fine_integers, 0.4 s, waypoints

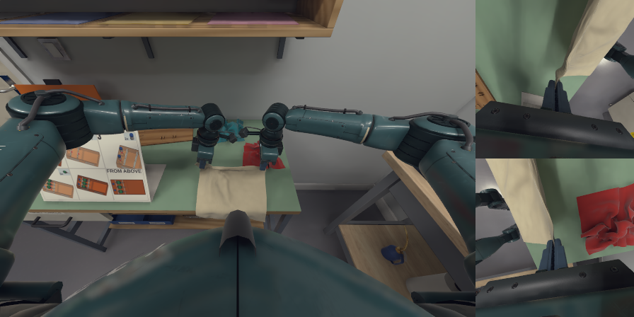R 478 -92 125, 0 6 -100, 100 -5 -1, 2. L 486 131 126, -1 29 -96, -100 -7 -1, 3. Base. Head 0 48. Camera 108 0 577, 67 0 -74, 0 -100 0
47811,-9227,12488,-22462,-21319,-547,247,48633,13121,12569,-21362,19973,3059,260,0,0,0,-2,8369

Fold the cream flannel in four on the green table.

50909,-9234,11858,-22485,-21332,-575,41,51703,13161,11819,-21948,19680,2897,249,4,18,0,9,8369
